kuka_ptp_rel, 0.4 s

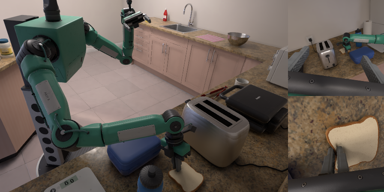R joints 51 43 -39 72 -137 91 -33, 721 -483 17, 20 -19 -96, 68 -67 28, 7. L joints 48 26 -8 133 -104 74 -14, 489 94 430, 44 -89 -11, -85 -38 -37, 110. Torso joints 697. Camera 601 -971 648, -5 84 -53, 99 9 5

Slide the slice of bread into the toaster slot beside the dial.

R: PTP_REL {A1 0.83, A2 0.12, A3 0.00, A4 -0.02, A5 0.26, A6 0.76, A7 -0.25}
R: GRIP(9.4)
L: PTP_REL {A1 -0.02, A2 0.02, A3 0.04, A4 0.05, A5 0.03, A6 0.00, A7 0.02}
